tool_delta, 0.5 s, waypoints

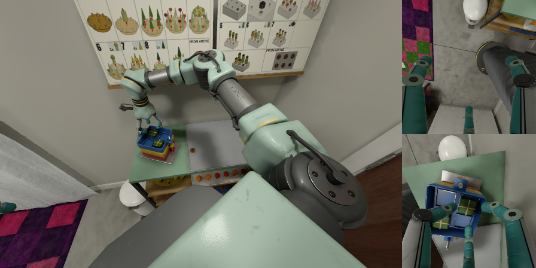R -251 475 476, -5 100 8, 50 -4 87, 53, tips 0 -34 147, 30 17 147, -30 17 147. L -439 297 5, 0 100 0, 64 0 77, 142, tips 0 82 147, 71 -41 147, -71 -41 147. Base. Head -39 48. Camera 633, 0 74 67, 100 0 0

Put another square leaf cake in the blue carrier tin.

R329601504502496523503t500498500i501501500m499501500 L500501500 B500500500
